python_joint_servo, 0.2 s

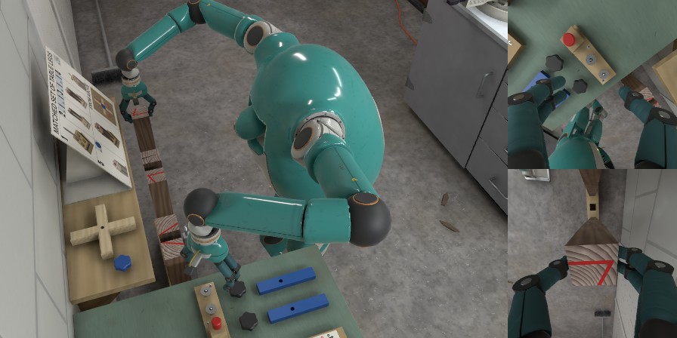R joints 62 81 -61 92 87 -73 22, 465 -428 811, -1 0 -100, 100 7 -1, 53, tips 0 -35 145, 12 36 146, -12 36 146. L joints 59 113 -41 121 -70 82 -10, 348 411 1006, 0 0 -100, 76 -65 1, 75, tips 0 47 145, 12 -45 147, -12 -45 147. Torso joints 456. Base. Camera 389 1019 1966, -16 -67 -72, -97 24 -1
right.servo_j([1.076, 1.416, -1.065, 1.608, 1.527, -1.279, 0.376])
right.gripper.move(0.053)
right.move_thumb(0.000, -0.035, 0.145)
right.move_index(0.012, 0.036, 0.146)
right.move_middle(-0.012, 0.036, 0.146)
left.servo_j([1.028, 1.974, -0.719, 2.118, -1.228, 1.426, -0.175])
left.gripper.move(0.075)
left.move_thumb(0.000, 0.047, 0.145)
left.move_index(0.012, -0.045, 0.147)
left.move_middle(-0.012, -0.045, 0.147)
torso.move(0.456)
base.move(0.000, 0.000, 0.000)

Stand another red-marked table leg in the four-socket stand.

right.servo_j([1.131, 1.474, -1.019, 1.651, 1.582, -1.375, 0.379])
right.gripper.move(0.039)
right.move_thumb(0.000, -0.002, 0.133)
right.move_index(0.012, 0.007, 0.138)
right.move_middle(-0.012, 0.007, 0.138)
left.servo_j([1.024, 1.973, -0.723, 2.118, -1.229, 1.422, -0.177])
left.move_index(0.012, -0.046, 0.147)
